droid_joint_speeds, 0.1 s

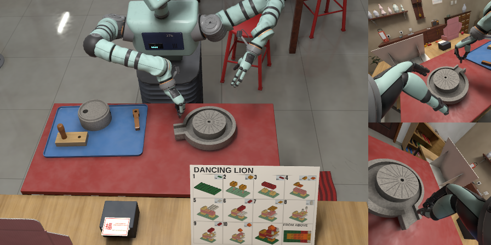R joints 125 34 -91 89 -113 61 -145, 560 107 136, 0 0 -100, 79 62 0, 4, tips 14 28 105, 18 45 106, 4 45 106. L joints 80 129 -57 123 152 -50 29, 440 328 222, -3 -52 -86, -100 7 -1, 81, tips 13 10 103, 18 -89 104, 3 -89 105. Torso joints 130. Base. Camera 1808 285 1383, -69 -9 -72, -7 100 -6

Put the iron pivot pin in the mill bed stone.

[0.05, -0.64, 0.09, -0.65, 0.18, -0.06, -0.36, 1.00, 0.000, 0.000, 0.000, 0.000, 0.000, 0.000, 0.000, 0.000, 0.000, 0.00, 0.00, 0.00, 0.00, 0.00, 0.00, 0.01, 0.00, 0.000, 0.000, 0.000, 0.000, 0.000, 0.000, 0.000, 0.000, 0.000, 0.000, 0.000, 0.000, 0.00]
